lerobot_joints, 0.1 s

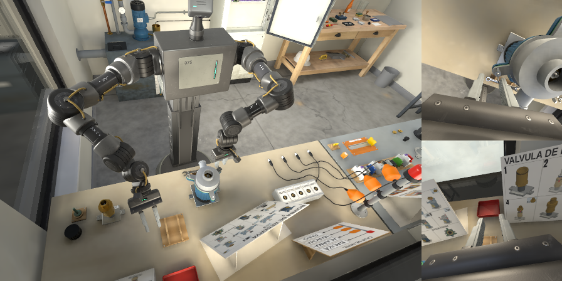R joints 98 52 -124 100 -18 -31 -62, 686 -365 258, 78 7 -62, 9 -100 0, 32. L joints 96 -1 -117 98 -62 3 14, 458 15 169, 0 -1 -100, 10 -99 1, 34. Torso joints 868. Base. Camera 985 -350 1082, -57 31 -76, 36 93 11
{"right_j1.pos": 98.2, "right_j2.pos": 52.5, "right_j3.pos": -124.0, "right_j4.pos": 100.3, "right_j5.pos": -18.3, "right_j6.pos": -30.9, "right_j7.pos": -61.6, "right_grip.pos": 29, "left_j1.pos": 96.4, "left_j2.pos": -0.7, "left_j3.pos": -117.0, "left_j4.pos": 98.2, "left_j5.pos": -61.7, "left_j6.pos": 2.6, "left_j7.pos": 13.8, "left_grip.pos": 31, "t1.pos": 868.1, "forward.pos": 0.0, "left.pos": 0.0, "turn_left.pos": 0.0}

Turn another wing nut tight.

{"right_j1.pos": 98.1, "right_j2.pos": 52.4, "right_j3.pos": -124.0, "right_j4.pos": 100.2, "right_j5.pos": -18.3, "right_j6.pos": -30.9, "right_j7.pos": -61.5, "right_grip.pos": 29, "left_j1.pos": 96.2, "left_j2.pos": 1.5, "left_j3.pos": -116.8, "left_j4.pos": 101.5, "left_j5.pos": -62.5, "left_j6.pos": 1.1, "left_j7.pos": 18.3, "left_grip.pos": 31, "t1.pos": 868.2, "forward.pos": -0.1, "left.pos": 0.0, "turn_left.pos": 0.0}
